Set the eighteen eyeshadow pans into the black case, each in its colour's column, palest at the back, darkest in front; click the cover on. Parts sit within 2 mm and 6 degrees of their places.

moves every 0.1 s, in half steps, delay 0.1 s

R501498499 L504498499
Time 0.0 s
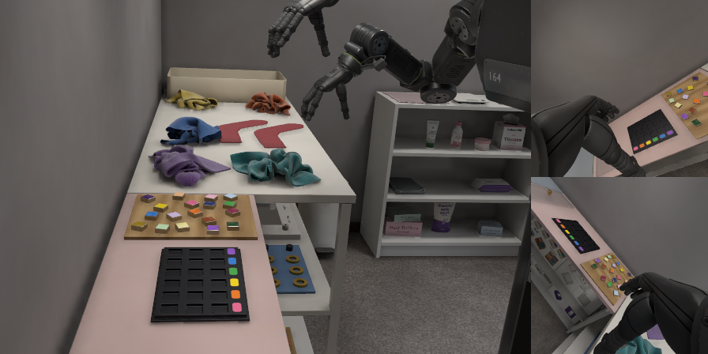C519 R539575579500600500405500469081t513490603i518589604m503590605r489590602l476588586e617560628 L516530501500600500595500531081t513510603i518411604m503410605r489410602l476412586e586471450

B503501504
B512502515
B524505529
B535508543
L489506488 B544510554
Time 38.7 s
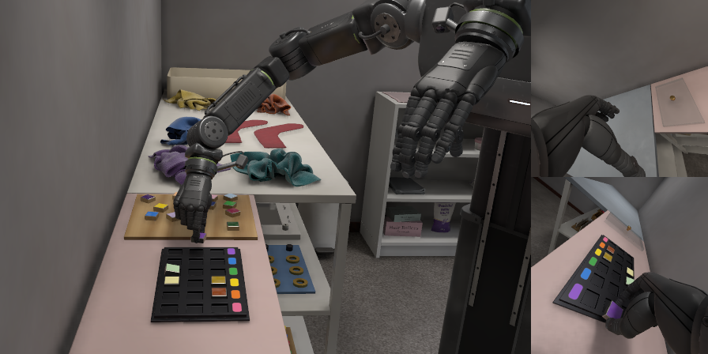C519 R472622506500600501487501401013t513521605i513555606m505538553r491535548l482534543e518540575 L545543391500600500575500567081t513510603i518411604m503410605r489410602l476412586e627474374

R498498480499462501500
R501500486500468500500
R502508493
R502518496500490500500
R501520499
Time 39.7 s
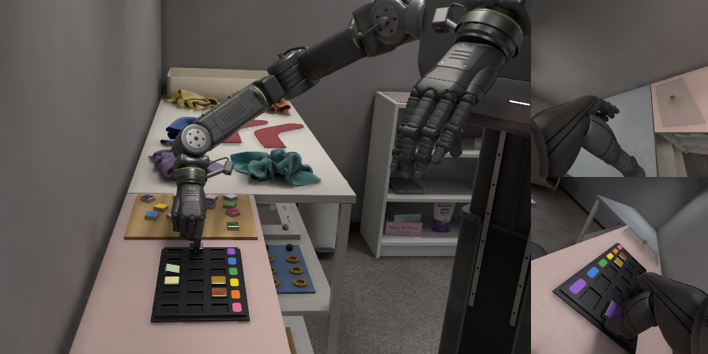C519 R471626503500600500511500401013t514521605i513555606m505538552r491536547l482535543e517550568 L545543391500600500575500567081t513510603i518411604m503410605r489410602l476412586e627474374

R503504500t500505499i500495499
R503506500t499500500i500499500
Rt500499500i500501500
R501500499t500498500i500502500
R503488500t500498500i500502500
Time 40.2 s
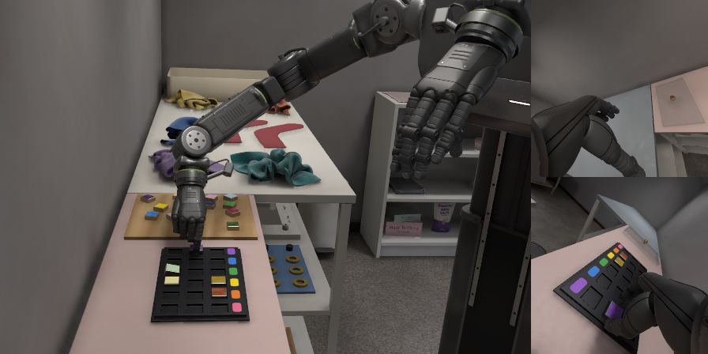C519 R471627503500600500511500401015t513519605i513557606m505538552r491536547l482535543e517551568 L545543391500600500575500567081t513510603i518411604m503410605r489410602l476412586e627474374

R503476500t500497500i500503500
R505468506501510501500t500494500i500507500m500499504r500499503l500500502
R508466512500520500500t500496500m500500505l501498504
R512472519500530500500m500500505r500499506l500499503
R516478526500538500500m500500505r500499504l500499504e501436534
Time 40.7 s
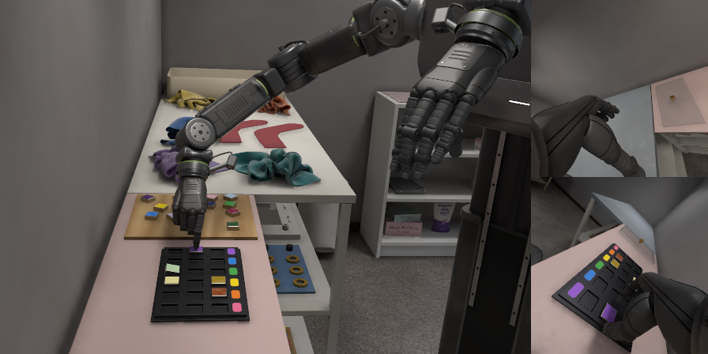C519 R472622504499600500504500400024t513515605i513564606m505537556r491535550l482534545e517547571 L545543391500600500575500567081t513510603i518411604m503410605r489410602l476412586e627474374

R518486532500544500500m500500505r500500503e500428533
R521492535500546500500m500500504r500500502e494420527
R521496535500548500500t499500500m500500502r500500502l500500501e485416516
R521498535500548500500e490428512
R524498532499548499500l501500501e513460520
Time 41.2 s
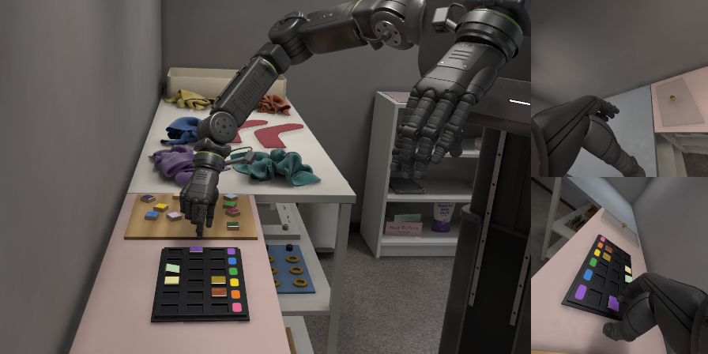C519 R475620512499600501469501405024t513514605i513565606m505537562r491534555l481534549e516528578 L545543391500600500575500567081t513510603i518411604m503410605r489410602l476412586e627474374

R527496532499546499500r500500501e565520538
R524496535497548500500e612570549
R519496539499550501500l500499501e635596542
R518498540501552501500
R519500539501550501500
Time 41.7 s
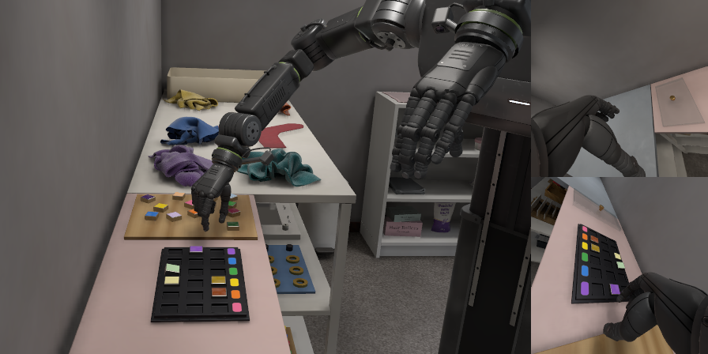C519 R479620519500600499439499421024t512514605i513565606m505537562r492534556l482533550e536539586 L545543391500600500575500567081t513510603i518411604m503410605r489410602l476412586e627474374

R521500538501550501500
R520500536501550501500
R521500538500550500500
R521500538500548500500
R521500538500548500500
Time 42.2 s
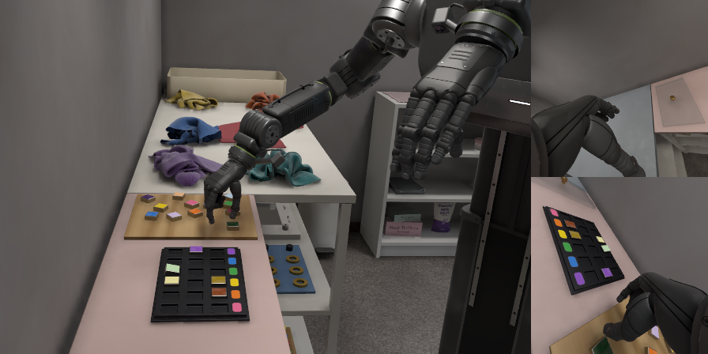C519 R483620527500600499415500447024t512514605i513565606m505537562r492534556l482533550e558553584 L545543391500600500575500567081t513510603i518411604m503410605r489410602l476412586e627474374

R522502536501548501500
R521504535501548501500
R518506532501544501500
R514508525501540499500
R512512519501532499500
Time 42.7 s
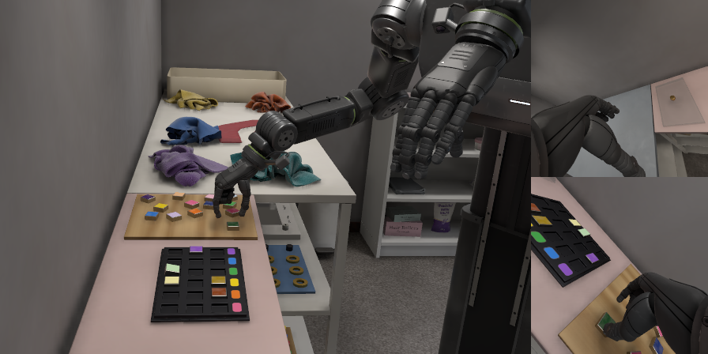C519 R486621534500600500403500478024t512514605i513565606m505537562r492534556l482533550e573562577 L545543391500600500575500567081t513510603i518411604m503410605r489410602l476412586e627474374

R507516510500522500500
R505518506
hold
hold
hold
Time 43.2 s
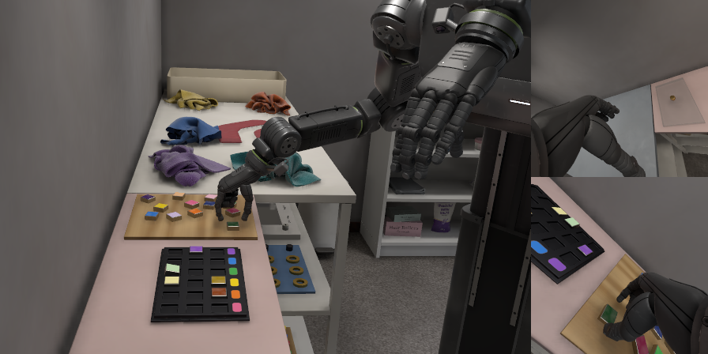C519 R487624535500600500401500487024t512514605i513565606m505537562r492534556l482533550e576566573 L545543391500600500575500567081t513510603i518411604m503410605r489410602l476412586e627474374

R501500501
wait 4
R501500501
hold
hold
hold
R501512501t500505500i499493500
R501522501500498500500
R503522500t500506500i500493500
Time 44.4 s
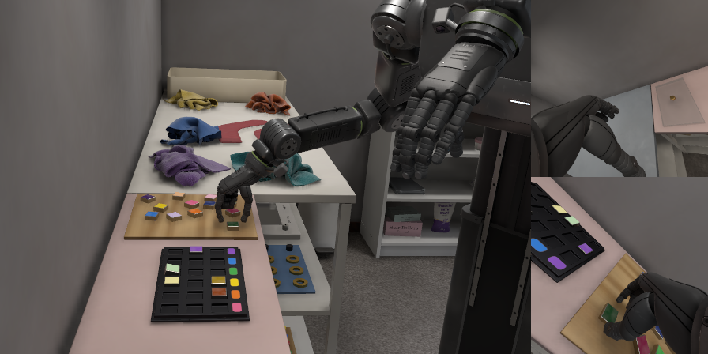C519 R487626535500600500401500487019t512517605i512560606m505537562r492534556l482533550e576567573 L545543391500600500575500567081t513510603i518411604m503410605r489410602l476412586e627474374

Rt500505500i501492500
Rt500505500i501492500
Rt500501499i500496499
Rt501506499i501493498r500500499l500500499
R501498501t501511497i501489496m500500497r500500497l501500498
R501486501
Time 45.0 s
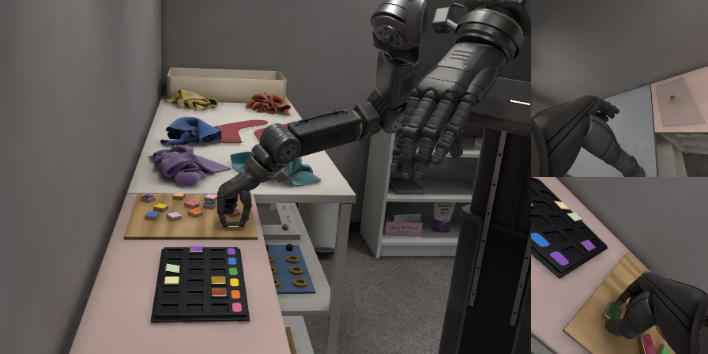C519 R487627535500600500401500486014t512520605i513555606m505537562r492534555l482533550e575567573 L545543391500600500575500567081t513510603i518411604m503410605r489410602l476412586e627474374

R501472499t501512497l501501498
R502470493500490500500t501511498m500500497r500500498l501500498
R501476486500480500500t501510498i502489497r500500498
R500484473500470500500m500500497r500500498l500500498
R499490460500462500500
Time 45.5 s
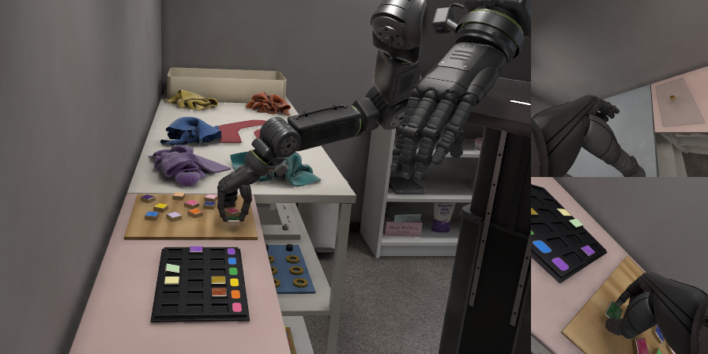C519 R487624534500600500402500482013t513521605i513555605m505537558r492534552l483533547e574565575 L545543391500600500575500567081t513510603i518411604m503410605r489410602l476412586e627474374

R498494450500456500500m500500498r500500498l500500498
R498496445500454500500
R497498443500452500500m500500498r500500498l500501498
R497498440500452500500
R497498440499450499500
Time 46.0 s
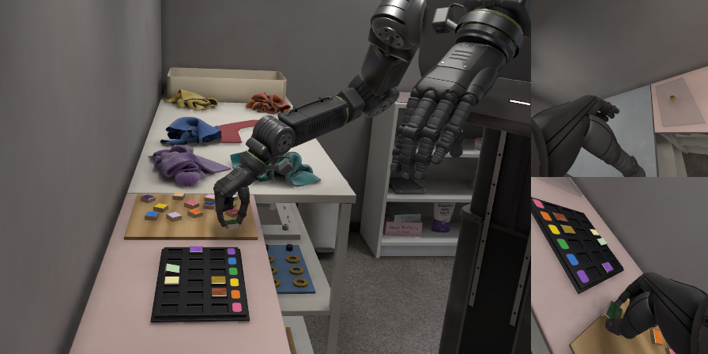C519 R486622523500600501413500451013t513521605i513555606m505537554r492534549l482534544e560558581 L545543391500600500575500567081t513510603i518411604m503410605r489410602l476412586e627474374

R497498440499450499500m500501498r500501499l500501499
R497498440499450499500e403456510
R497498440499452501500e399456502
R497498440499452501500e395454495
R497498440497450500500r500501499e396454487
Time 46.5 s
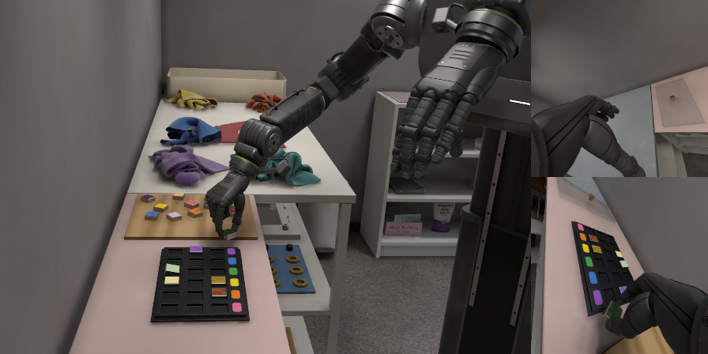C519 R486622510500600501435500424013t513521605i513555606m505538552r492535548l482535543e541550583 L545543391500600500575500567081t513510603i518411604m503410605r489410602l476412586e627474374

R497496440499450499500e395454477
R497496440499450499500
R496498442500452500500
R496498445500452500500
R496496445500452500500
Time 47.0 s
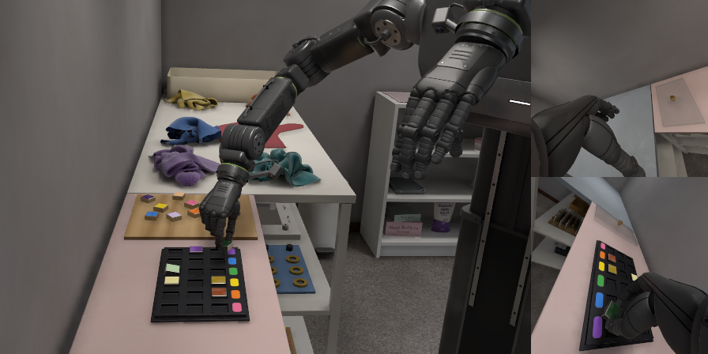C519 R485623498500600500466500406013t513521605i513555606m505538552r492536547l482535543e522543576 L545543391500600500575500567081t513510603i518411604m503410605r489410602l476412586e627474374

R497496443500452500500
R497496443499452501500
R498496448497454500500
R499496457497460500500
R500500467499468499500
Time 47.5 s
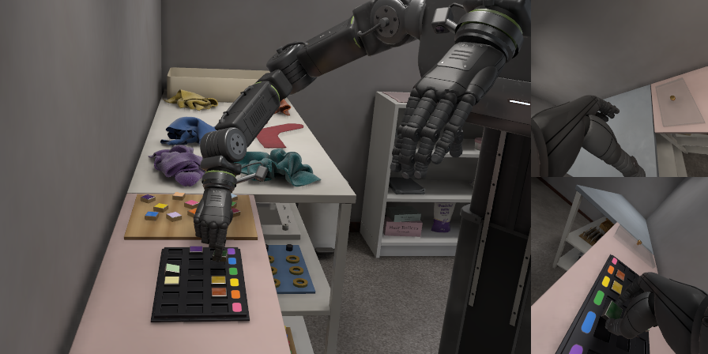C519 R484623487500600500499500400013t513521605i513555606m505538552r492536547l482535543e516550568 L545543391500600500575500567081t513510603i518411604m503410605r489410602l476412586e627474374

R501508480500478500500
R502518490
R503520497
R503516500
hold
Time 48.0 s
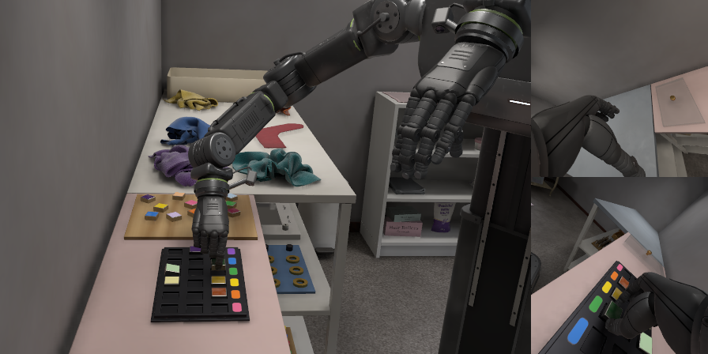C519 R484625484500600500511500401013t513521605i513555606m505538552r492536547l482535543e516553564 L545543391500600500575500567081t513510603i518411604m503410605r489410602l476412586e627474374

hold
hold
hold
R501504499t501505499i501495499
R500506497t501500500i500499500
R500506497t500499500i500501500
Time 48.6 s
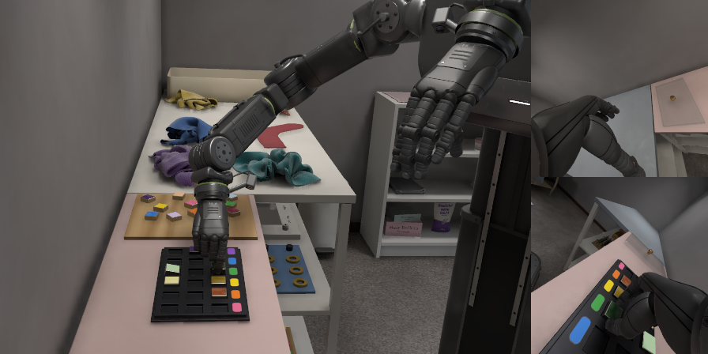C519 R484627483500600500511500401014t513520605i513555606m505538552r492536547l482535543e516555563 L545543391500600500575500567081t513510603i518411604m503410605r489410602l476412586e627474374

R501500499t500499500i500502500
R503488500t500498500i500503500
R501478504500502500500t500498500i500503500
R495468515500510500500t500494500i500508500m500499504r500500502l500500502
R486466532500520500500t500496500m500498506r500499503l500499502
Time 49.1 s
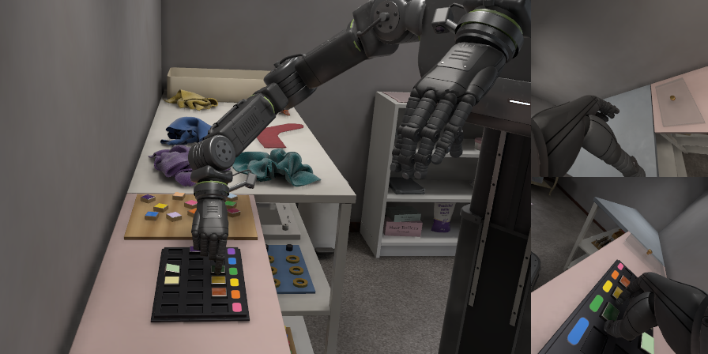C519 R483624484500600500510500400020t513516605i513560606m505538553r492536547l482535543e516553565 L545543391500600500575500567081t513510603i518411604m503410605r489410602l476412586e627474374

R476472557500530500500m500499507r500499506l500498505
R465480578500538500500m500500505r500499505l500499503
R457486596500544500500m500500504
R451492607500546500500l500500501
R448494612500548500500r500500502l501499503
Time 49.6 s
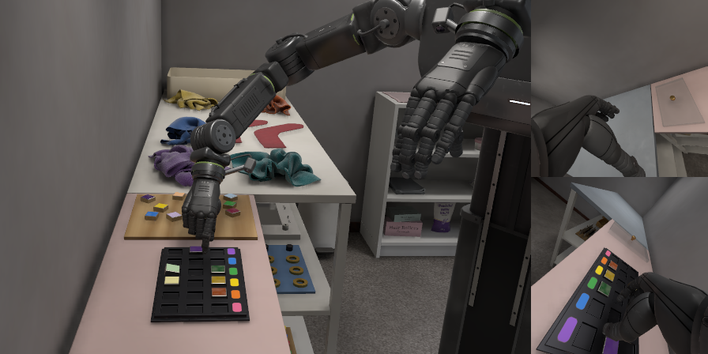C519 R476620500500600500483500401025t513514605i513565606m505536562r492534554l482533547e516539574 L545543391500600500575500566081t513510603i518411604m503410605r489410602l476412586e627474374

R446498614501548501500
R446498614501548501500e517456528
R448498615501550501500e527480527
R448500618501550501500e534498526
R448500618501550501500
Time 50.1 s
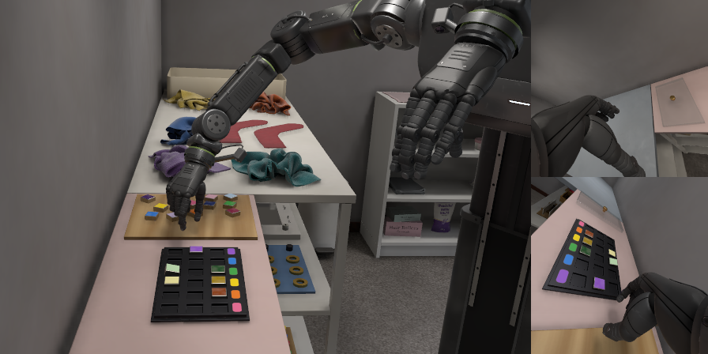C519 R465620520500600500453500412025t513514605i513565606m505536562r492534555l482532550e519531579 L545543391500600500575500567081t513510603i518411604m503410605r489410602l476412586e627474374

R449502611501548501500e535518517
R456504600501544501500e531520513
R465508580501540501500
R476512560501532501500
R487516536500522500500
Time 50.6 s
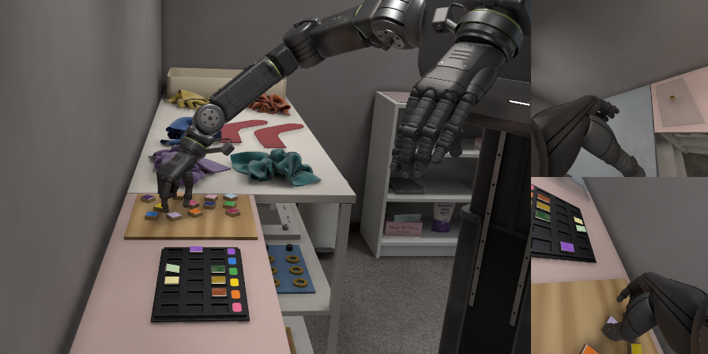C519 R455621542500600500427500432025t513514605i513565606m505536562r492534555l482532550e526534582 L545543391500600500575500567081t513510603i518411604m503410605r489410602l476412586e627474374

R495518518
hold
hold
hold
hold
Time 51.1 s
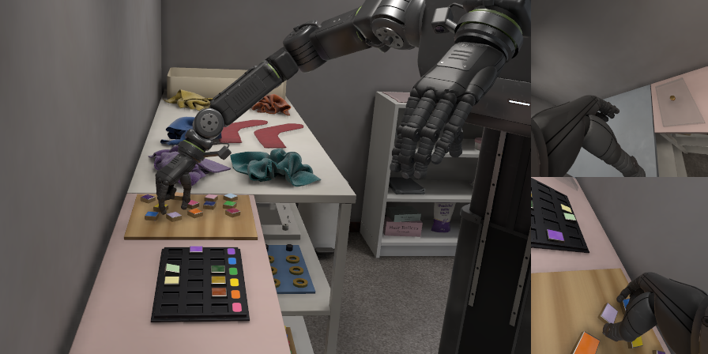C519 R454624544500600499423500436025t513514605i513565606m505536562r492534555l482532550e526536582 L545543391500600500575500567081t513510603i518411604m503410605r489410602l476412586e627474374

hold
hold
hold
R504498499
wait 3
R503510500t500503500i500496500
R501522499501498501500t500506500i500494500
R501520499i500494500
